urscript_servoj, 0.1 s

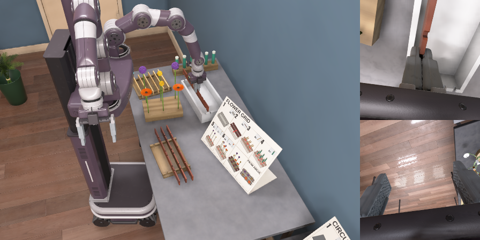R joints 82 -13 6 126 0 40 0, 103 -499 574, 5 -35 -94, 99 14 0, 94. L joints 8 62 25 73 1 20 -77, 480 250 150, 0 0 -100, 93 37 0, 6. Torso joints 887. Base. Camera 385 -1234 1442, 0 69 -72, 100 0 0
servoj([1.4354, -0.2223, 0.1050, 2.2013, -0.0006, 0.6978, -0.0026]) # right
rq_move(0) # right
servoj([0.1470, 1.0877, 0.4343, 1.2763, 0.0117, 0.3455, -1.3514]) # left
rq_move(240) # left
set_torso([0.887])
set_base([0.000, 0.000, 0.0000])

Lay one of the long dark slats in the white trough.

servoj([1.4362, -0.2220, 0.1053, 2.2014, -0.0005, 0.6967, -0.0031]) # right
servoj([0.1672, 1.1835, 0.4261, 1.2013, 0.0070, 0.3286, -1.3667]) # left
rq_move(255) # left
